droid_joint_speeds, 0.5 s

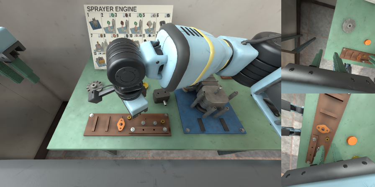R joints 123 9 -86 111 92 -94 -19, 376 29 61, 1 -1 -100, 85 52 0, 25. L joints 147 67 -89 119 -70 105 -125, 413 319 189, 1 0 -100, 0 -100 0, 36. Torso joints 328. Base. Head 0 54. Camera 212 0 398, 58 0 -81, 0 -100 0

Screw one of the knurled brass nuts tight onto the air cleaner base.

[-0.02, -0.07, -0.01, -0.02, -0.02, 0.01, -0.19, 0.77, 0.00, 0.00, 0.00, 0.00, 0.00, 0.00, 0.00, 0.68, -0.001, 0.000, 0.000, 0.000, 0.00, 0.00]
